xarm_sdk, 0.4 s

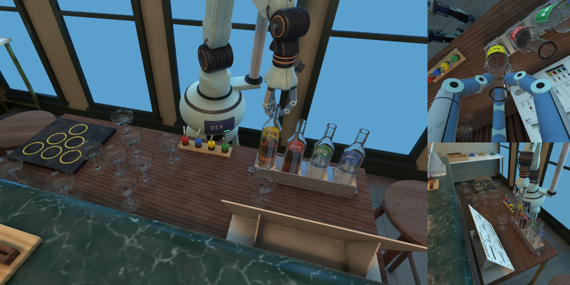R 390 98 278, 1 0 -100, 100 -5 1, 19, tips 0 -18 146, 15 9 146, -15 9 146. Base. Camera 1004 -227 714, -75 16 -64, 21 98 -1
arm.set_servo_cartesian([390.0, 98.4, 277.5, 179.2, -0.1, 87.0])
arm.set_gripper_position(116)
arm.move_thumb(0.0, -17.7, 145.7)
arm.move_index(15.4, 8.9, 146.3)
arm.move_middle(-15.0, 9.1, 145.8)
base.move(0.0, 0.0, 0.0)

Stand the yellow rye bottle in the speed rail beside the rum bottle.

arm.set_servo_cartesian([389.4, 98.7, 245.1, 179.1, -0.1, 87.0])
arm.set_gripper_position(117)
arm.move_thumb(0.0, 10.3, 128.4)
arm.move_index(-18.1, -12.6, 117.3)
arm.move_middle(18.5, -9.4, 118.8)
